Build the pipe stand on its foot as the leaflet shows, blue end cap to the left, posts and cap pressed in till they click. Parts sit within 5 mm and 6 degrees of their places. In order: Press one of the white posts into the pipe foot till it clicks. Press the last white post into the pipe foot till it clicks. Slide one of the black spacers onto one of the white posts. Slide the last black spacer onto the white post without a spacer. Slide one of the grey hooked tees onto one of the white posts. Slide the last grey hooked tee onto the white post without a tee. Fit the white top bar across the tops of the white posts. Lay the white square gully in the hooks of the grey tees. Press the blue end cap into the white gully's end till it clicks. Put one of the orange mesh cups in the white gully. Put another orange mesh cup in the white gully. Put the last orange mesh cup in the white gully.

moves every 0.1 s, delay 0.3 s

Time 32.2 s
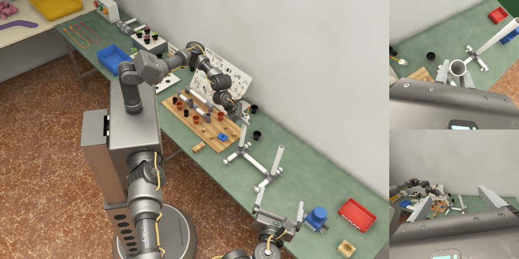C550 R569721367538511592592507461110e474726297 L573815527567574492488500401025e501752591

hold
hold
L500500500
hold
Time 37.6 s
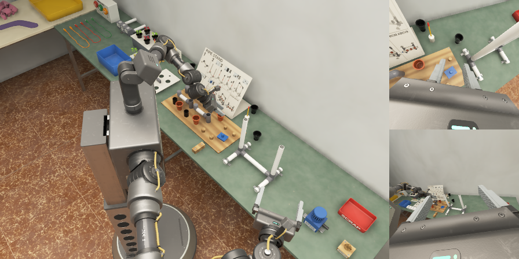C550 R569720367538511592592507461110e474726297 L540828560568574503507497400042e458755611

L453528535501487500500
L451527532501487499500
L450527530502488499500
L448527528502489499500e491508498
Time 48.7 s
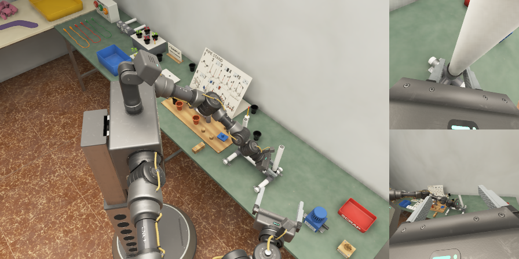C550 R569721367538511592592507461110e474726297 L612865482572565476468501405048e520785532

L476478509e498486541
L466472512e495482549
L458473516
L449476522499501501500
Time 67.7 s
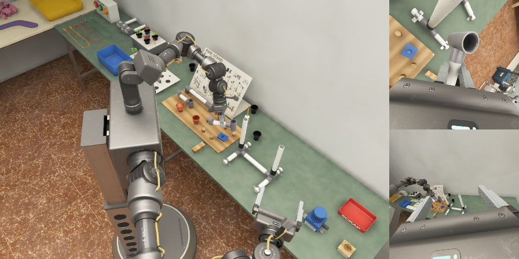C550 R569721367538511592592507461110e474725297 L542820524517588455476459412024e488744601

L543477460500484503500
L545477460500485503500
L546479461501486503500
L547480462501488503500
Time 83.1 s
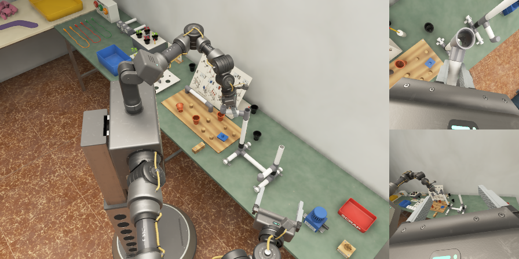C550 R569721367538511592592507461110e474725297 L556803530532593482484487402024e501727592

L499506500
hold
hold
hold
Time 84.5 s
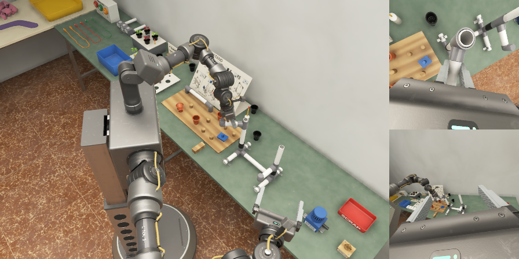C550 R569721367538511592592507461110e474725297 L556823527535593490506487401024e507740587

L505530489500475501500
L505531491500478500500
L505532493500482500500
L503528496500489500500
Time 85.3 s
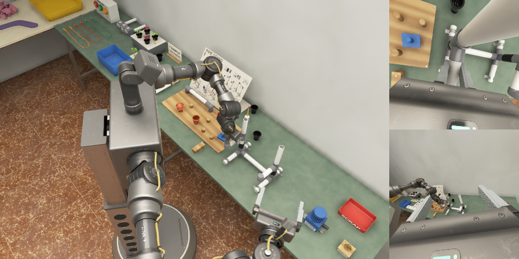C550 R569721367538511592592507461110e474725297 L559849519534593513564487424024e522758563

L500507500
hold
L499501499500500500500
hold
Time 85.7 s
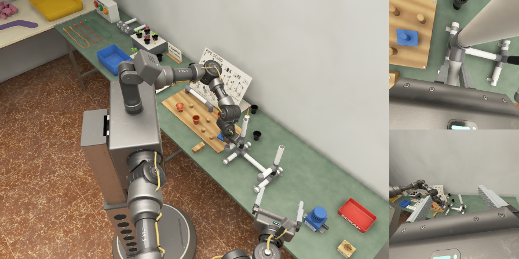C550 R569721367538511592592507461110e474725297 L559854519534593513564487425024e521760563

hold
hold
L500500500500500500500
hold
hold
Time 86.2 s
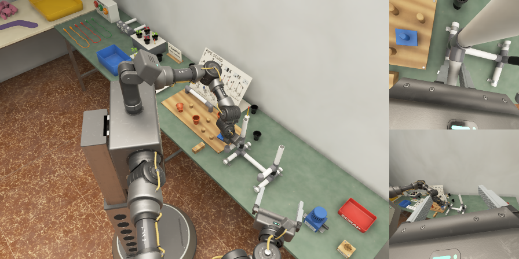C550 R569721367538511592592507461110e474725297 L559854519534593514565487425024e521761563

hold
L500500500500500500518
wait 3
L498495500
L493484499
L488474503500501500500
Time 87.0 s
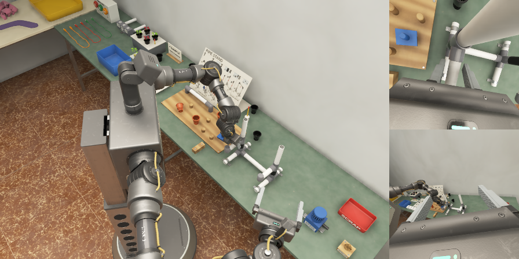C550 R569721367538511592592507461110e474725297 L559854519534593514565487425042e521761563

L485471516e496475518
L483476533500502500500e487470531
L482486551500503500500e471478547
L481496562500505499500e452493561
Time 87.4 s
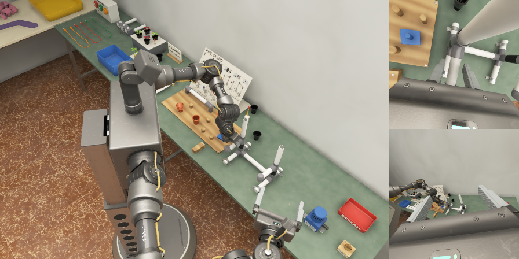C550 R569721367538511592592507461110e474725297 L557849519535593514564487425042e521758564

L480502565500506499500
L479504565500507498507
L478505564500507498500
L475506562500507498515
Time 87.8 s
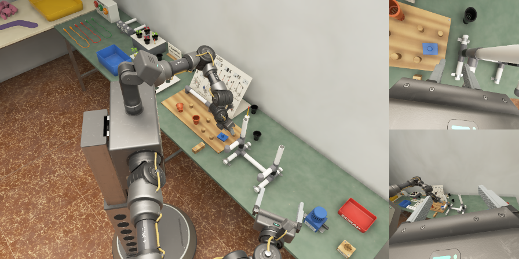C550 R569721367538511592592507461110e474726297 L550842537536593512561487422042e510750582

L474506561500506498500
L472507562501505499507e437493525
L472508561501503499500e444492518
L472508558503506498503e450493512
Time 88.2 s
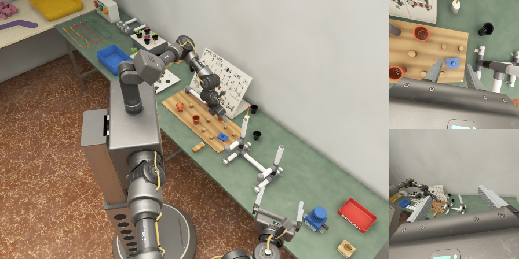C550 R569721367538511592592507461110e474725297 L541844564539592509553486417057e483749603

L476507548508513496500
L480505539513520495500
L483505531515523495500
L486504528515524494500
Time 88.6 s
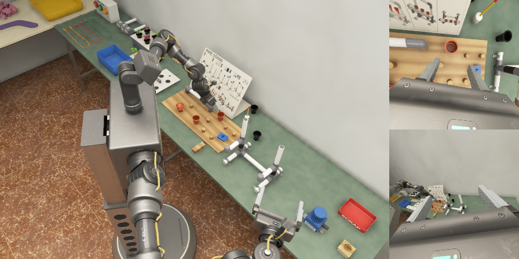C550 R569721367538511592592507461110e474726297 L529848591542591508545487412067e455746613

L487504525515524494500
L487504524515523495500
L487503522515523495500
L487503521515524495500
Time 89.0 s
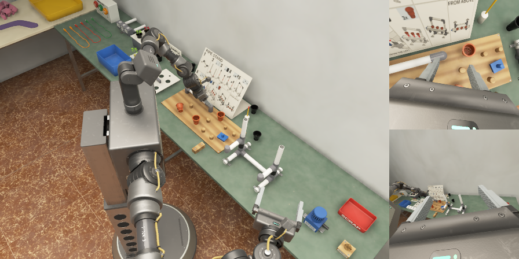C550 R569721367538511592592507461110e474726297 L523849603550586511518501402067e446745614

L486504521515524495500
L486505521515523495500
L485505521514523496500
L485505522514524496500
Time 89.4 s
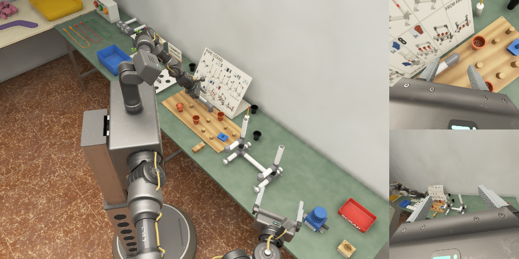C550 R569721367538511592592507461110e474726297 L518851612560579510486522403067e439745614

L483507523515524496500
L481508523514523496500
L479511525513522496500
L480513525511518497500
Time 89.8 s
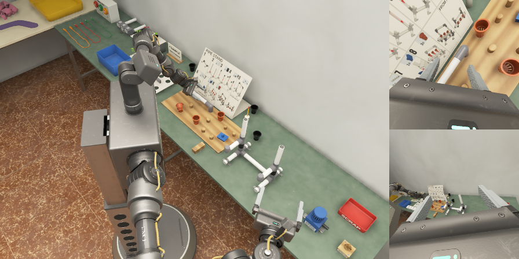C550 R569721367538511592592507461110e474726297 L512853621567574504458542420067e436745614

L484517522
L490518516502503499500
L498516507
L502511502
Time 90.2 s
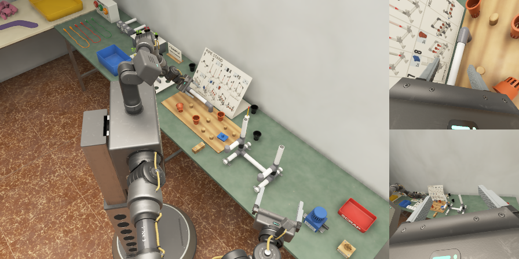C550 R569721367538511592592507461110e474726297 L504857631571570496440558445067e438750613

L503505500
hold
hold
L506506500500500501477
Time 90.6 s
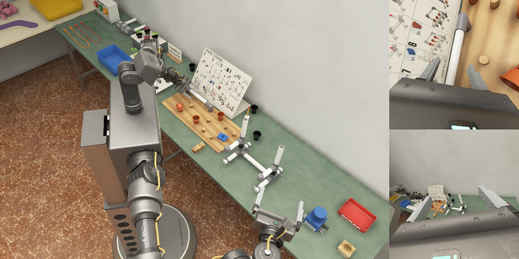C550 R569721367538511592592507461110e474726297 L502863635572570495439559447067e442758611

L512513499
L518518498
L519519498501499500500
L518517498
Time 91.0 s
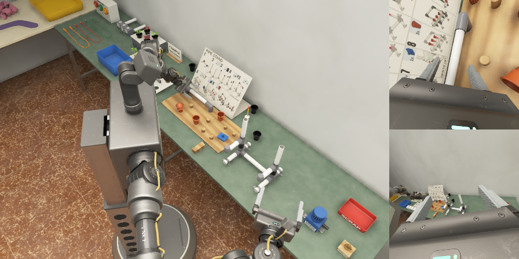C550 R569721367538511592592507461110e474726297 L503864635571570495439559447067e443759611

L512513499
L507507500
hold
hold
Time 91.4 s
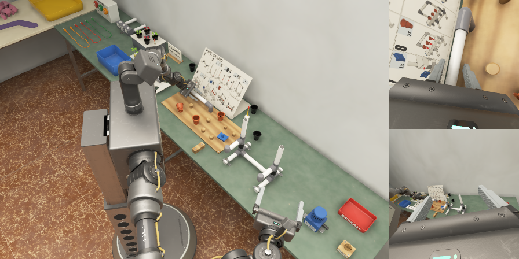C550 R569721367538511592592507461110e474726297 L510871634571570496439559447044e449768608

L499500500500500500460
L499500500500500500460
L500500500500500500460
L500500500500500500460
hold
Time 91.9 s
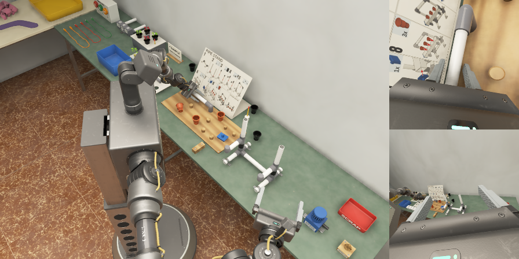C550 R569721367538511592592507461110e474726297 L512873634571570496439559447044e450770607

hold
hold
hold
hold
hold
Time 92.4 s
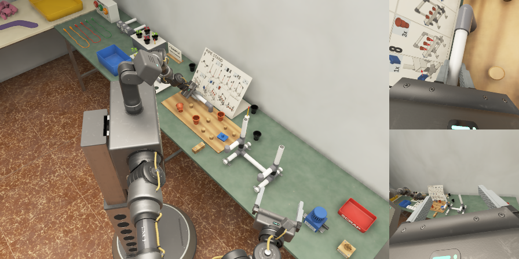C550 R569721367538511592592507461110e474726297 L512873634571570496439559447024e450770607

L500487500
L503474500
L517465500
L534464498
L548467491
L555471484500499500500
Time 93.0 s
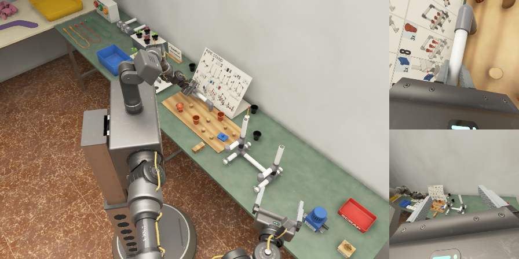C550 R569720367538511592592507461110e474726297 L513867635571571496439559447024e449764609

L558473476
L554473469499498499500
L549472464499498499500
L545472460499498499500
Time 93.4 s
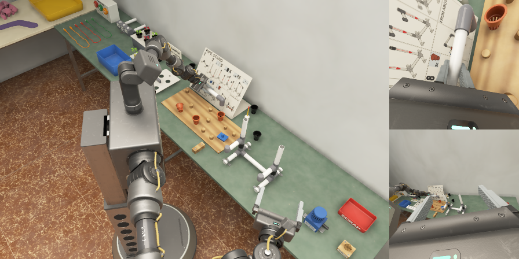C550 R569721367538511592592507461110e474726297 L532854630571570497439559447024e452754612

L543471456
L540472454499499499500
L537472451
L534472449500499500500
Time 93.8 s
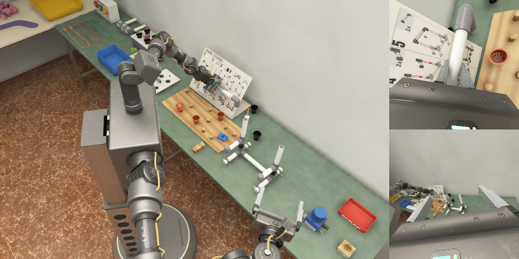C550 R569720367538511592592507461110e474726297 L552843614572569498442559444024e458749612

L531471447500499500500
L529471446
L526472446e532489490
L525473444
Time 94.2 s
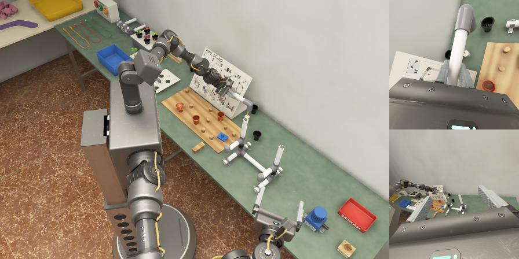C550 R569721367538511592592507461110e474726297 L567832594572569499443559443024e466747610

L523473443500501500500
L521473441500502501500
L519473441
L518474441501502501500
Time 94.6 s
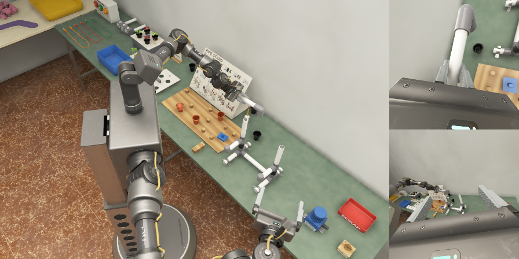C550 R569721367538511592592507461110e474725297 L577821572573569499443559443024e479743606

L516475440e546483470
L515474439501502501500e545481464
L513475439e544482460
L512476439500502500500e542480457
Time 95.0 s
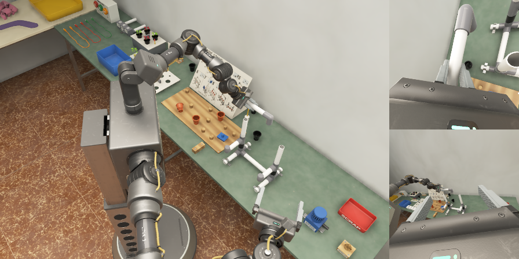C550 R569721367538511592592507461110e474725297 L585810547572570497441559445024e495739597

L510479440e538483455
L508482445500501501500e533484455
L506490455
L503499468
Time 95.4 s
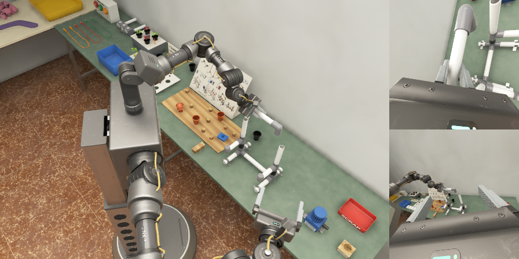C550 R569721367538511592592507461110e474726297 L590799519571570496439559447024e516729577

L501506484
L500509495
L500507501
hold
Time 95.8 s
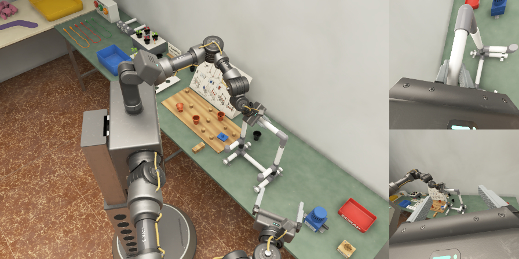C550 R569721367538511592592507461110e474725297 L592797505571571496438559447024e524727565

hold
hold
hold
hold
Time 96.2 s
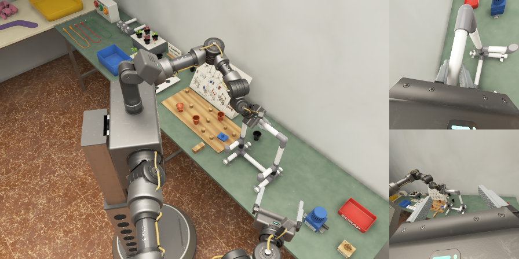C550 R569721367538511592592507461110e474725297 L592799505571571496439558447024e524729564

L499504500
L499508500
L499510500
L500508500
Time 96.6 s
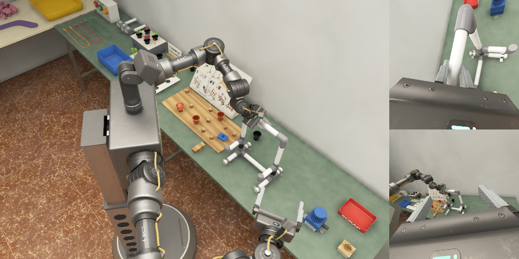C550 R569721367538511592592507461110e474725297 L592799505571571496439559447024e524729564

L500508500
L500508500500500499500
hold
L500503499
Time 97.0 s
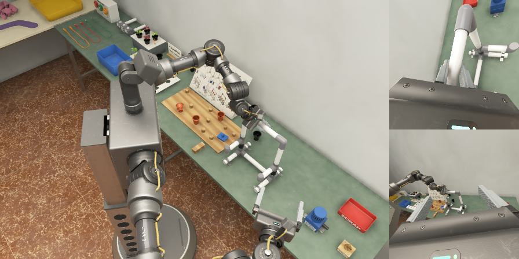C550 R569721367538511592592507461110e474725297 L592803505571571496439559447024e525731564

hold
hold
hold
L500505499
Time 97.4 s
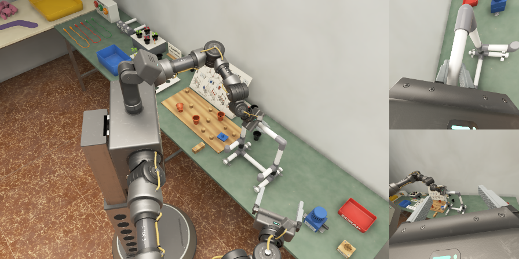C550 R569721367538511592592507461110e474725297 L592805505571570496439559447024e525733564

L500510499
L500513499500501501500
L501511499
L500507499
hold
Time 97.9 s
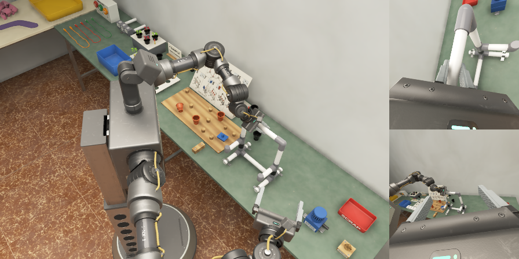C550 R569720367538511592592507461110e474725297 L592807505571570496439559447024e525734564

hold
hold
hold
L500502499
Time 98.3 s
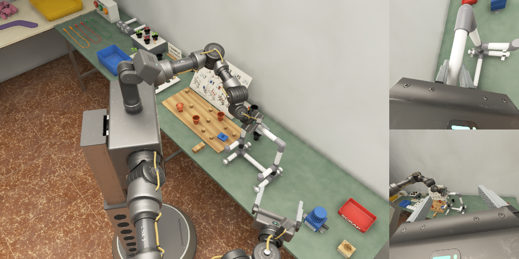C550 R569720367538511592592507461110e474725297 L592809505571570496439559447024e525736564

L500500500500501501518
hold
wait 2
L498497500
L493489498
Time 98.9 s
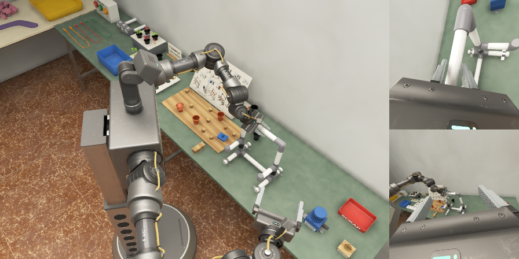C550 R569721367538511592592507461110e474725297 L592809505571570496438559448041e525736564

L486479495500499499500
L476468496
L468464501
L463470521500500499500e484472522
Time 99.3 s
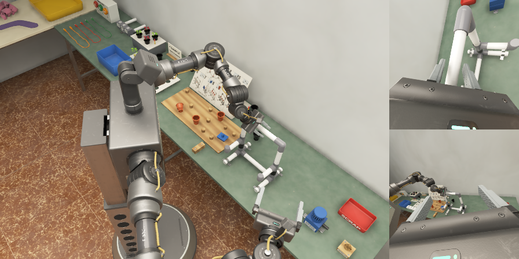C550 R569721367538511592592507461110e474725297 L591808504571571496438559448042e525735564

L461484541499500499500
L462497554497499498500
L465505558496498497500
L467511559494495496500
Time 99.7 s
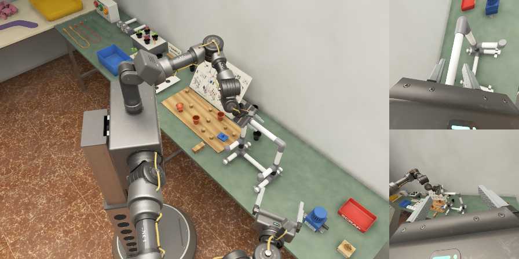C550 R569721366538511592592507461110e474725297 L579795506572569496439560448042e522725567

L468512558492490495500
L468513556491485494500
L468514554489482493505e420531539
L468516555487479493500e417527530
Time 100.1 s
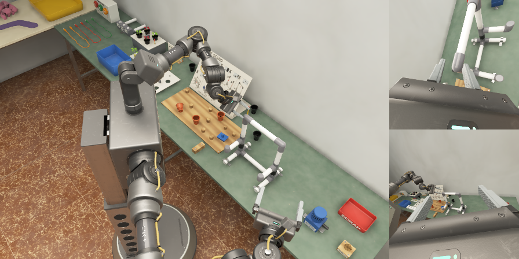C550 R569720367538511592592507461110e474726297 L565796529575566494444559442042e502730592

L469515555487478493510
L469515553487477493500
L470514550487477494507
L470514548487476495500
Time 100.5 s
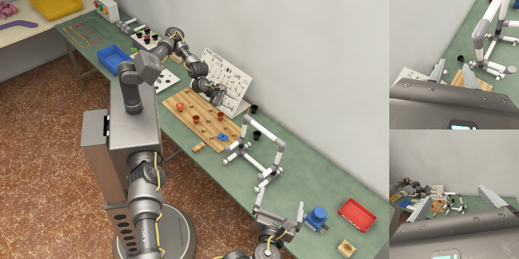C550 R569721367538511592592507461110e474725297 L552802551580559504465552422045e470743609

L471514544487476495507
L470516543487476496500
L470516543487476496507
L469516542487476497500
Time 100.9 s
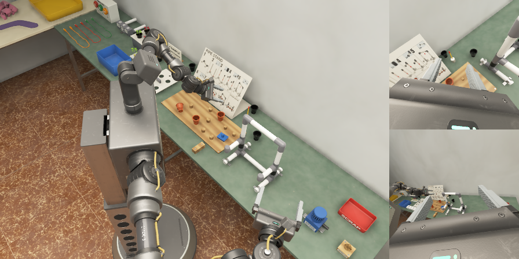C550 R569720367538511592592507461110e474725297 L538809575580555523501536407065e443747613

L469516538488477498500
L480510524493485499500
hold
hold
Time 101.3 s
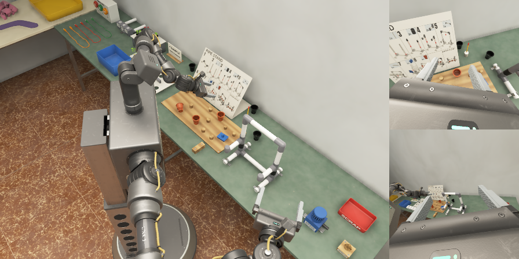C550 R569721367538511592592507461110e474725297 L527815590574557536531520407073e437745614

hold
hold
hold
L486507515495490500507
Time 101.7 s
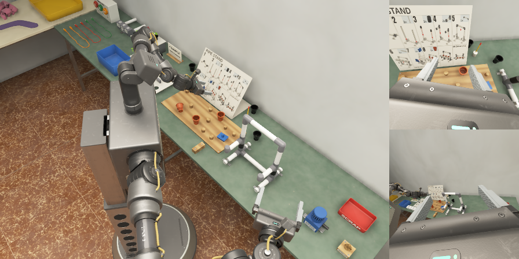C550 R569721367538511592592507461110e474725297 L522817597569559542543514411073e434743614

L471514530490480500513
L463517538489475501500
L462518537489475501515
L460518537490474501500
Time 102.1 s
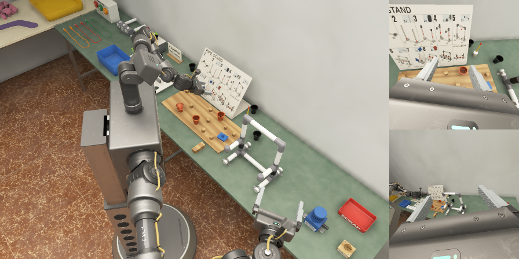C550 R569721367538511592592507461110e474725297 L520818598567560544547512412073e434743614

L458519535490474502504
L457518534491474502500
L455519534491473502503
L453519532492473503500
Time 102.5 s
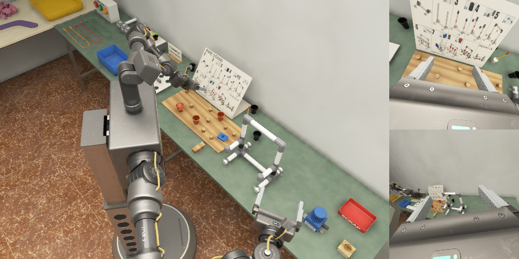C550 R569720367538511592592507461110e474725297 L505825614549568555574500433092e428737613

L452519532492473503500
L450519530493473503500
L448520529494473503500
L445520528496473502500
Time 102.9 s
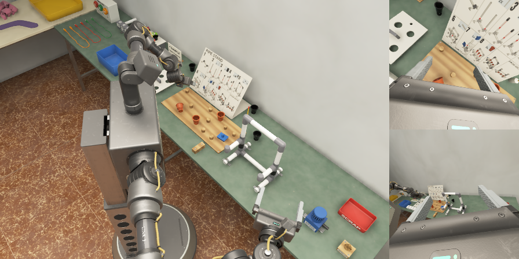C550 R569721367538511592592507461110e474725297 L487833628526576560593496465099e426735613

L443519527497473502500e495502500
L440519524497474502500
L439519522497474501500
L437520519498476500500
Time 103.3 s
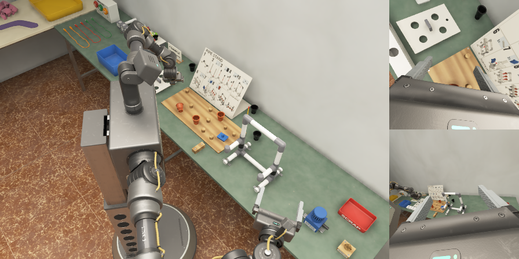C550 R569721367538511592592507461110e474725297 L466841640500581558600498502099e426735613

L437519517498477500500
L437519513498480500500
L437520510498482499500
L441520507499486499500
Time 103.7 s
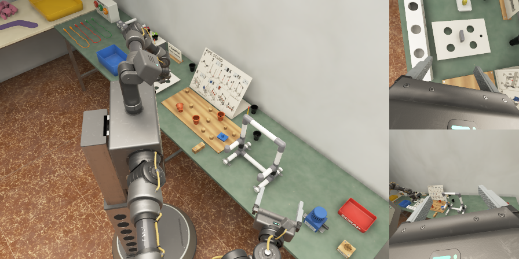C550 R569721367538511592592507461110e474725297 L441849650479583551592500538099e424735613

L446520505500490499500
L461520503500495500500
L473519503
L487517503
